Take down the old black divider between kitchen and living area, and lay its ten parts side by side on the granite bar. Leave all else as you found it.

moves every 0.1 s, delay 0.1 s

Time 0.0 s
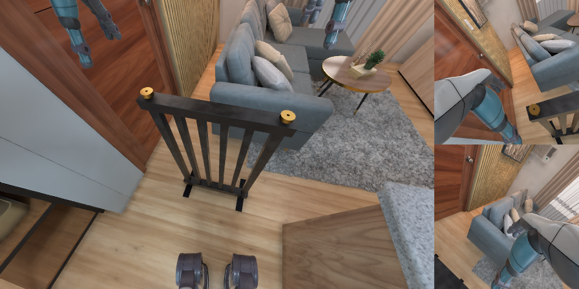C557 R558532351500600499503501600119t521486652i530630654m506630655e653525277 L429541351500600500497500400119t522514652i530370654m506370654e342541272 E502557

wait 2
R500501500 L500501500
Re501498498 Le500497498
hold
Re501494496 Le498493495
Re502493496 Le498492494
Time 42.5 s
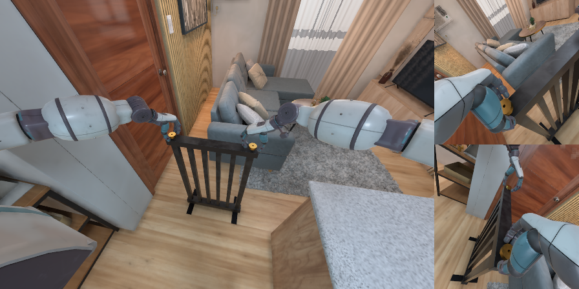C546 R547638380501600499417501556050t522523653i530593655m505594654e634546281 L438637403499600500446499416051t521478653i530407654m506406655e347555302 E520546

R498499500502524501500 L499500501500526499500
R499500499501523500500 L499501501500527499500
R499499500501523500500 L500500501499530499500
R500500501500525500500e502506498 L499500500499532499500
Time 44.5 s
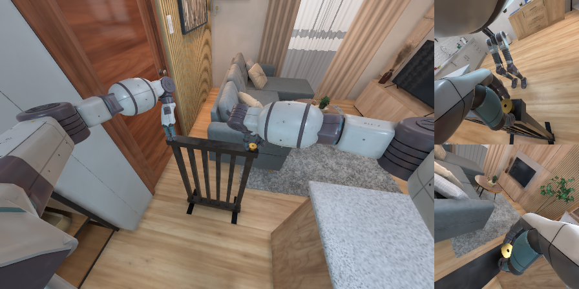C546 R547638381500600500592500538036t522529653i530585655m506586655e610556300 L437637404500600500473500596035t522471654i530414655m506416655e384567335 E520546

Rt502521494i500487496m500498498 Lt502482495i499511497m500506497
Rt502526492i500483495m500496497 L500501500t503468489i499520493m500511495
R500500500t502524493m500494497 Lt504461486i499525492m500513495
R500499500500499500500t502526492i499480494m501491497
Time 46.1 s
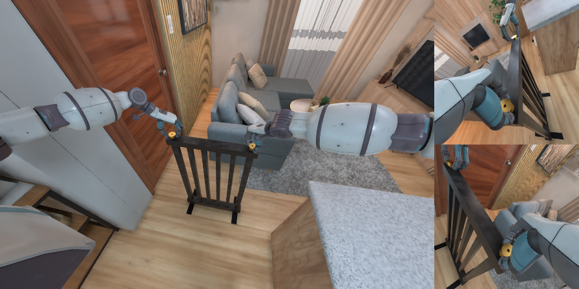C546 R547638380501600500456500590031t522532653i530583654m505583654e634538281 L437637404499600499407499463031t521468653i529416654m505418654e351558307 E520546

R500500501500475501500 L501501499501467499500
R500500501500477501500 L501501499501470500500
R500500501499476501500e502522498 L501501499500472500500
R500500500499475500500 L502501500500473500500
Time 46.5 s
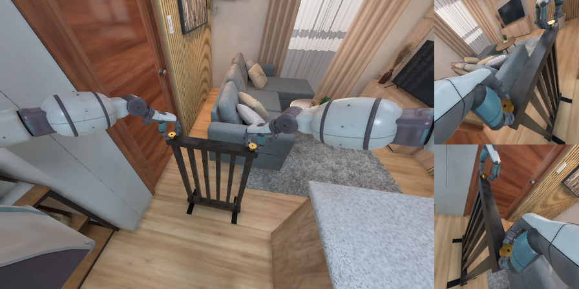C546 R547638380500600500428500570031t522532653i530583654m505583654e634540281 L437637403499600499432499427031t521468653i529416654m505418654e348555303 E520546

R500500500500471500500e500543498 L502501501501472500500
R501500500500467501500 L502501500501470500500
R501501500499463501500e485531512 L501501500500468500500
R500501501499459500500 L501501501500465500500
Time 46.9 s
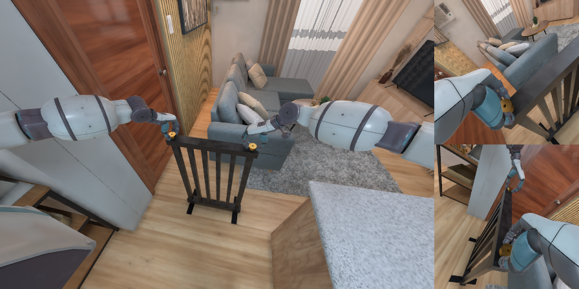C546 R547637380500600500407499537031t522532653i530583654m505583654e633552281 L438637403500600500462500407031t521468653i529416654m505418654e347555302 E520546

R500501501500454499500e467515528 L500502501500460501500
R501501501499449499500 L500502501500454501500
R501501501499445499500e448505539 L501502501500449501500e526519529
R500501501499444499500 L500502502499447502500
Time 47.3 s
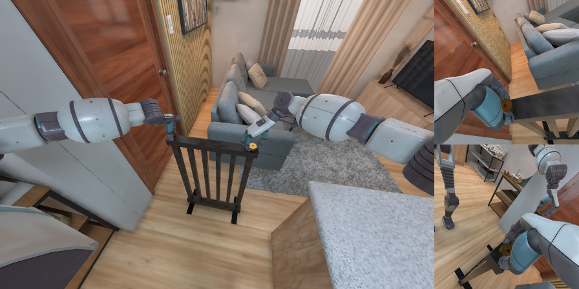C546 R548637380499600501404499471031t522532653i530583654m505583654e621559291 L438637404502600500521500402031t521468653i529416654m505418654e351560307 E520546

R500501502499444498500e441495537 L500502502499446502500
R500501502499444497500 L500502501499445502500
R500501501499450497500e451491526 L500501500499451502500
R500501501499461497500 L500501500499462502500
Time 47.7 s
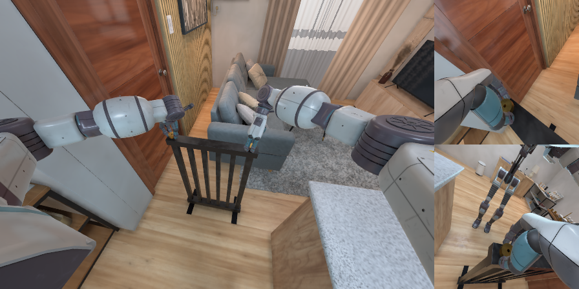C546 R548638380498600501454500411031t522532653i530583654m505583654e599559305 L437637404502600501583499445031t521468653i529416654m505418654e365569319 E520546

R501497501499474497500 L501498500499476502500
R501491500 L501491499499489502500
R501488500500497498500 L501488500
Rt504536487i499476492m501491497
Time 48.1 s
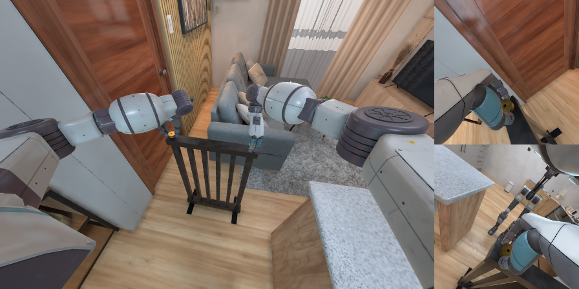C546 R548635380499600500483499401031t522532653i530583654m505583654e590556309 L437635404500600501596500472031t521468653i529416654m505418654e374574325 E520546

R501497499t503529491i499480494m501493498 L500497499
Rt503531490i499479494m501492498
Rt504534488i499476492m501491497
Rt504538486i499473491m501489496
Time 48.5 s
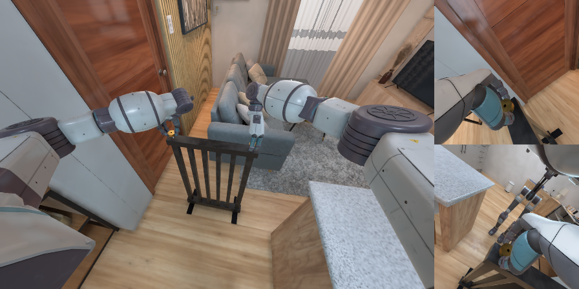C546 R548634380500600500484500401031t522532653i530584655m506584654e591555310 L437634404500600501596500471031t521468653i529416654m505418654e374574326 E520546

hold
R500498499t504535488i499475492 Lt504464487i500524492m501512496
R500493499t504528491i499480494m500492497 L500494500t503471491i500519494m501509497e499495502
R500488500t503522494i499484495m500494498e502491501 L500488500t502477494i500515496m501507498e499493502
R500486500t503519495i499486496m500495498e501489501 L500485500t502481495i499513497m501506498e499493501
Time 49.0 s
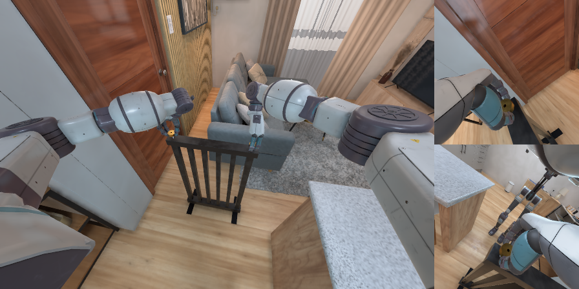C546 R548632380500600500484500401031t522532653i530584655m506584654e591554309 L437632404500600501596500471031t521468653i530416654m505417654e374572326 E520546

R500487500t502516496i499488497m501496499 L500488499t502483496i499511497
R500494499t502515497i499489497m501497499 L499494499t502484496i499510497m500505498
Rt501513497 L500498500t501486497i500510498m500505499
Rt501513497i499490497m500498499 L500499501t501487497i500509498
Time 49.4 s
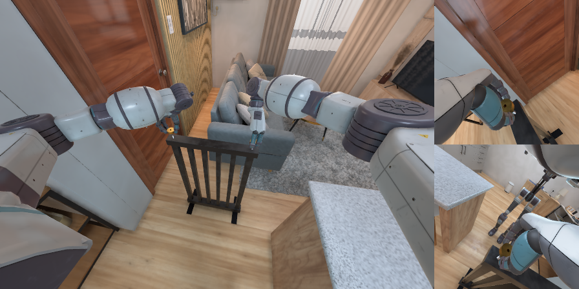C546 R548629380500600500484500401033t522531653i530584655m506584654e592552310 L437629404500600500596500471032t521469653i530415654m505417655e374571327 E520546

Rt501512497i499491498 Lm501504499
Lt501488497i499508498
B500499494
Rt501511498 B500498485
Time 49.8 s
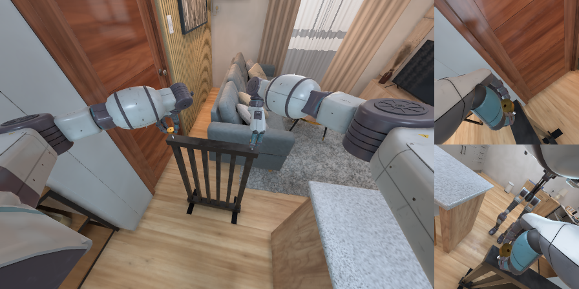C546 R548629380500600500484500401033t522531653i529585655m506584654e592552309 L437629404500600500596500471033t521469653i530415655m506417655e374571327 E520546

Lt501489498 B499496473
B499494461
Rt501511498i500491498 B498493451
Rm501498500 B498492442
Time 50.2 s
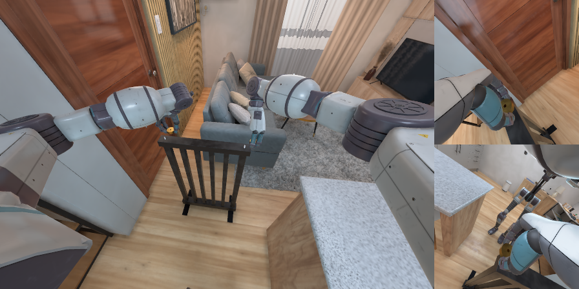C546 R548629380500600500484500401033t522531653i529584655m506584654e592552309 L438629404500600500596500471033t521470653i530415655m506417655e374571326 E520546

B498491434
B498490428
B497489423
B497489419
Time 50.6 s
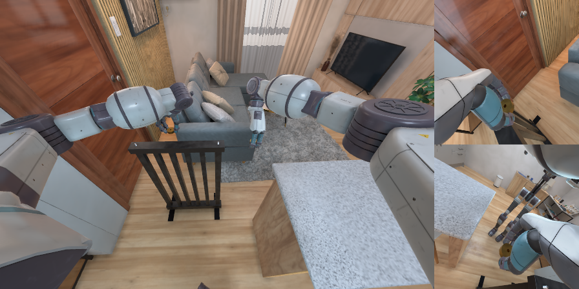C546 R548629380500600500484500401033t522531653i530584655m506584655e595552306 L438629404500600500596500471033t521470653i530415655m506417655e378571329 E520546

B497488417
B497488418
R499499499 B497489420
B497490423
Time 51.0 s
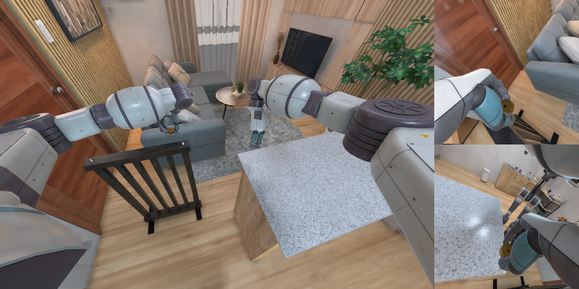C546 R548629380500600500483500401033t522531653i530584655m506584655e592552309 L437629404500600500596500471033t521470653i530416655m506417655e374571326 E520546

B498490427
B498491434
B498492442
B498493451
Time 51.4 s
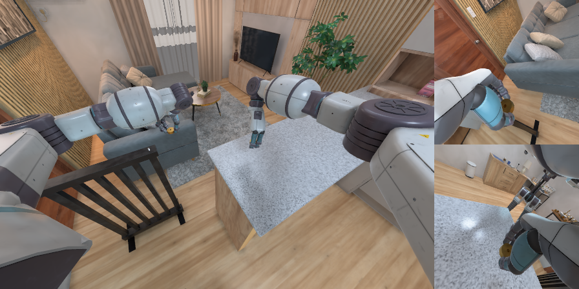C546 R548629380500600500484500401033t522531653i530584655m506584655e592552309 L437629404500600500596500471033t521470653i530416655m506417655e374571326 E520546

B499494461
B499496473
B500498484
hold
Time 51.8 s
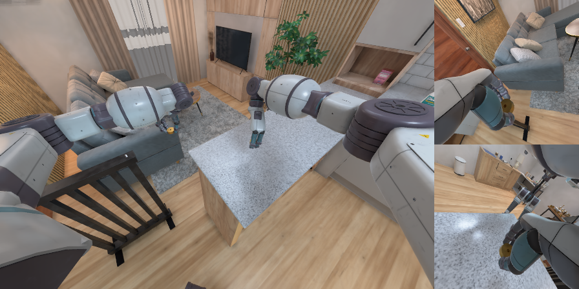C546 R548629380500600500483500401033t522531653i530584655m506584655e592552309 L437628404499600500596501471033t521470653i530416655m506417655e374571327 E520546

hold
hold
hold
hold
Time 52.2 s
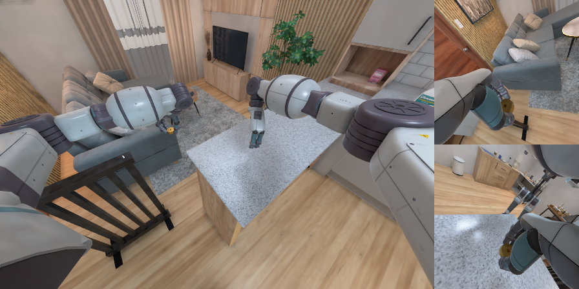C546 R548629380500600500484500401033t522531653i530584655m506584655e592552309 L437629404500600500596500471033t521470653i530416655m506417655e374571326 E520546

hold
hold
hold
R510500502500509500500 L507500492500507500500
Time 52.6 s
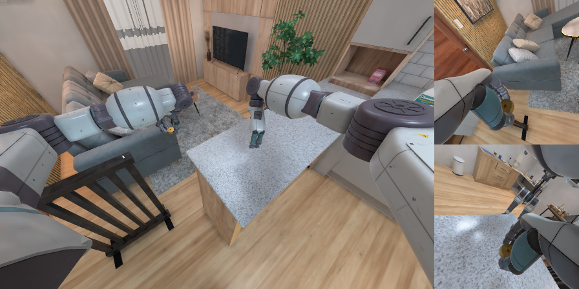C546 R548629380500600500484500401033t522531653i530584655m506584655e591552310 L437629404500600500596500471033t521470653i530416655m506417655e374571326 E520546

R522500504500519500500 L517500482500516500500
R536500506500528500500 L528500470500526500500
R542500507500533500500e530504485 L536499463500533500500
R545500508500537500500e534502482 L540500458500537500500
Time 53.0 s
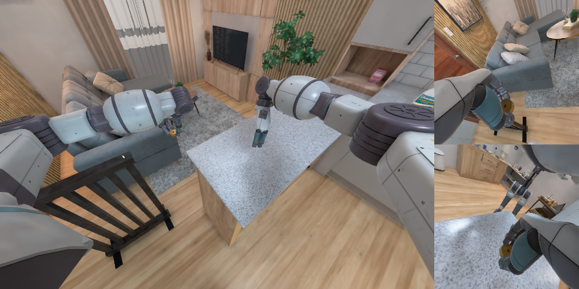C546 R558629382501600499455500410033t522531653i530584655m506585655e600554305 L446629396499600500585501447033t521470653i530416655m506417655e369570323 E520546

R544500509501538501500e537502479 L541500457500539499500
R544500509501537501500e537503477 L542501456500540499500
R544500509501537500500e537503475 L542501456499540499500
R544501508501537500500e537503473 L542501456499539499500
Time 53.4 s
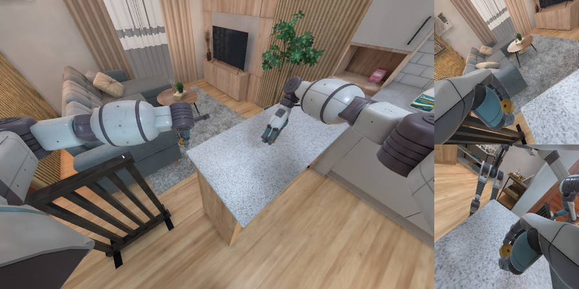C546 R576629386500600499416500446033t522531653i530584655m506585655e614555297 L463629378499600501543502410033t521470653i530416655m506417655e364568319 E520546

R545502508501538500500e537502471 L541501456499539498500
R545501509501538501500e536501470 L542501456499540498500
R545502509501538501500e534501470 L542503456499540498500
R547503510501537500500e531500470 L543503455499538498500
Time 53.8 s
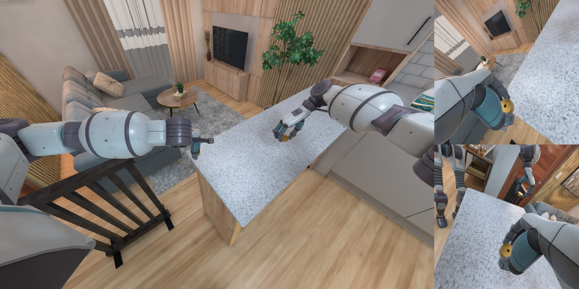C546 R592630389500600499400500490033t522531653i530584655m506585655e625556288 L478630362499600501495501400033t521470653i530416655m506417655e362568317 E520546

R551502510502537500500e530498471 L544503455500536498500
R553504510502537500500e527498471 L545504454499535499500
R555505511501538500500e523497474 L546504454499535499500
R554505512501538500500e519496477 L546505453499535499500e522509517
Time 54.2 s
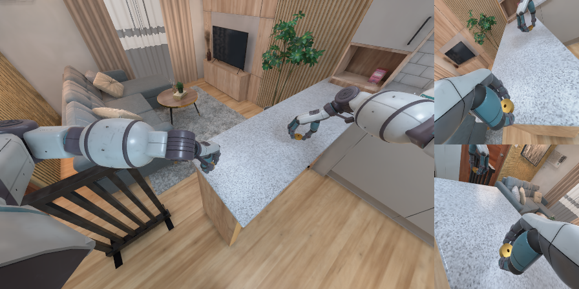C546 R615632394500600499412500548033t522531653i530584655m506585655e638555275 L498632341499600501440500420033t521470653i530416655m506417655e368571322 E520546

R554506511501538499500e517495479 L545506454499535499500e527510520
R553505511502537499500e514492482 L546505454499535499500e532511523
R550508510502537499500e511491487 L545507454499535499500e537510524
R544513509501536499500e507491492 L540511459499535499500e537508523
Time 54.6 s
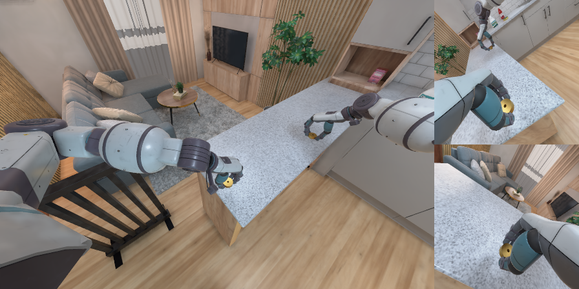C546 R638635398499600499450500586033t522531653i530584655m506585655e643553269 L517634322499600501409500459033t521470653i530416655m506417655e382576331 E520546

R535518508501532499500e503492497 L534516466499532499500e535507520
R524521505501519499500e499501502 L524520476498521499500
R515521504e495510504 L516522486498510499500
R508523502501501499500 L509525492
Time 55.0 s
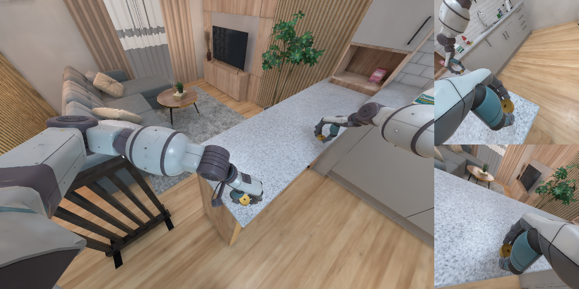C546 R650641401499600499483501599033t522531653i530584655m506585655e643552269 L529640310500600501400500494033t521470653i530416655m506417655e392578336 E520546

R505525501 L505526494
R503522501 L502524497
R501518501 L501519499
R500510500 L500511500
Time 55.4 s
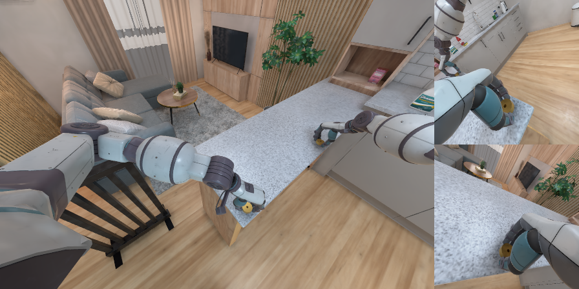C546 R653652402499600500484500599033t522531653i530584655m506585655e639560272 L532652307500600499400500496033t521470653i530416655m506417655e395586334 E520546

L500504500
R500503499500500499500
hold
Rt502511498i499492498m500498499
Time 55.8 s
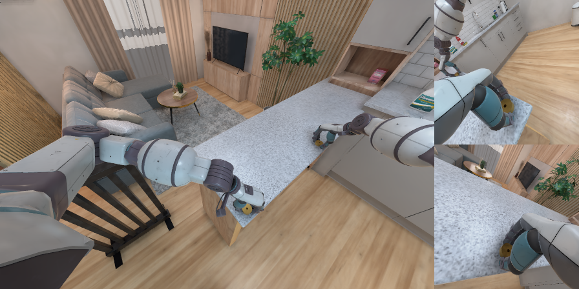C546 R653653402500600500484500599033t522531653i530584655m506585655e640561272 L532654307500600500400500496033t521470653i530416654m506417655e395587334 E520546

Rt502508498i499494498 Lt500492498i500505499m500503499
Rt501503500i500498500m500499500 Lt500497500i500502500m500501500
Rt500499500i501500500m500501500 Lt500501500i500499500m500499500
Ri500501500
Rt500499500i500501500m500501500 Lt500501500i500499500m500499500
Rt500499500m500501500 Li500499500m500499500
